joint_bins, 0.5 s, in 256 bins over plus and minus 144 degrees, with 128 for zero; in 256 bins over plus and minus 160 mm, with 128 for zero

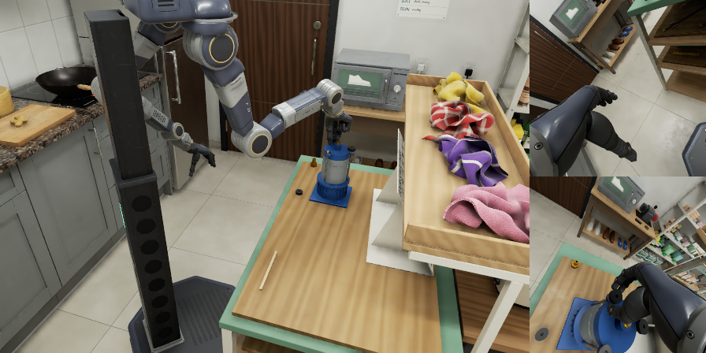R joints -9 26 1 75 13 -67 -23, 573 -82 1029, 0 -1 -100, 87 49 -1, 27, tips 15 26 125, 24 67 125, 6 69 126, -10 40 60, -21 40 54. L joints 2 -39 12 80 35 -5 -26, 191 289 797, 0 0 -100, -96 -29 0, 96, tips 15 12 123, 21 -106 124, 4 -106 125, -13 -107 122, -28 -104 102. Torso joints 816. Base. Camera -230 -1092 1655, 39 75 -53, 89 -45 2

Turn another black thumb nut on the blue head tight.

135 146 123 99 150 110 74 55 128 133 128 128 125 128 128 123 128 128 127 132 127 127 131 128 128 128 128 128 128 128 255 128 128 128 128 128 128 128 128 128 128 128 128 128 128 128 128 128 128 128
